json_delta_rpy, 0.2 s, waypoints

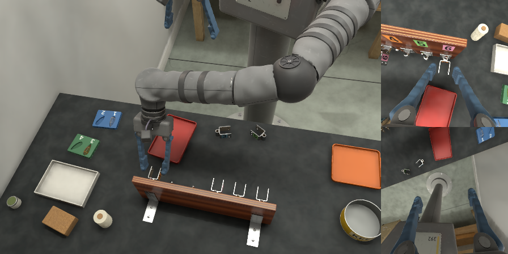R 327 -94 1162, 0 0 -100, 21 -98 0, 124. L 648 -21 928, 46 18 -87, 37 -93 0, 46. Camera 857 361 1762, -38 -38 -85, -58 81 -10

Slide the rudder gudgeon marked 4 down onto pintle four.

{"right": {"position": {"x": 0.1, "y": 0.0, "z": 0.0}}, "left": {"position": {"x": 11.7, "y": 5.7, "z": -21.0}, "rotation": {"roll": 0.0, "pitch": -0.1, "yaw": -0.1}}}
